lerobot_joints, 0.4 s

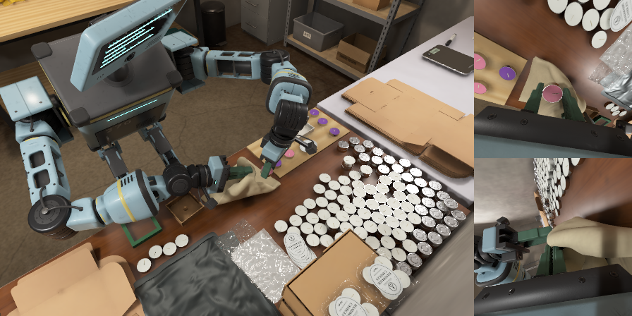R joints 116 15 -84 95 -120 20 -70, 569 176 107, 29 92 -25, -8 -24 -97, 3. L joints 136 41 -86 81 106 -95 63, 598 233 99, -7 -20 -98, 36 -92 17, 36. Torso joints 223. Base. Camera 988 -159 789, -53 38 -76, 60 80 -2
{"right_j1.pos": 115.9, "right_j2.pos": 15.3, "right_j3.pos": -83.8, "right_j4.pos": 95.1, "right_j5.pos": -120.3, "right_j6.pos": 19.5, "right_j7.pos": -70.4, "right_grip.pos": 3, "left_j1.pos": 136.0, "left_j2.pos": 41.4, "left_j3.pos": -86.4, "left_j4.pos": 81.4, "left_j5.pos": 106.3, "left_j6.pos": -95.0, "left_j7.pos": 62.7, "left_grip.pos": 33, "t1.pos": 222.6, "forward.pos": 0.0, "left.pos": 0.0, "turn_left.pos": 0.0}

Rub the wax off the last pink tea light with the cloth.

{"right_j1.pos": 116.0, "right_j2.pos": 15.4, "right_j3.pos": -83.6, "right_j4.pos": 95.3, "right_j5.pos": -120.3, "right_j6.pos": 19.7, "right_j7.pos": -70.3, "right_grip.pos": 4, "left_j1.pos": 137.3, "left_j2.pos": 43.9, "left_j3.pos": -88.1, "left_j4.pos": 80.2, "left_j5.pos": 106.4, "left_j6.pos": -95.6, "left_j7.pos": 60.8, "left_grip.pos": 29, "t1.pos": 221.2, "forward.pos": 0.0, "left.pos": 0.0, "turn_left.pos": 0.0}
